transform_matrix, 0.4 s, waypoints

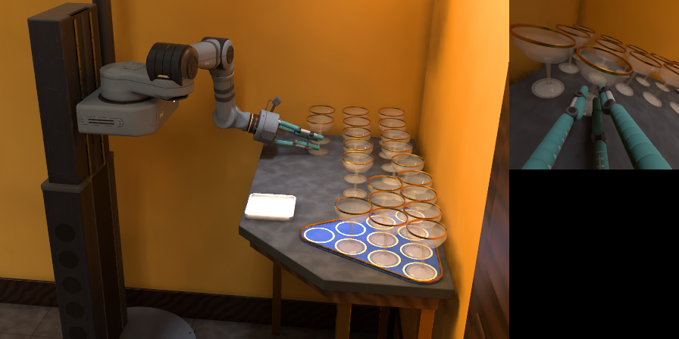R 545 354 38, 95 16 -27, 32 -45 83, 25. Base. Camera 672 -1604 801, -15 90 -40, 99 17 1
matrix: -0.011 0.319 0.948 0.545 0.879 -0.450 0.161 0.354 0.478 0.835 -0.275 0.038; gripper: 0.025
base: 0.000 0.000 0.000

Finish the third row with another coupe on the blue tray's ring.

matrix: -0.014 0.323 0.946 0.551 0.878 -0.449 0.166 0.356 0.478 0.833 -0.277 0.036
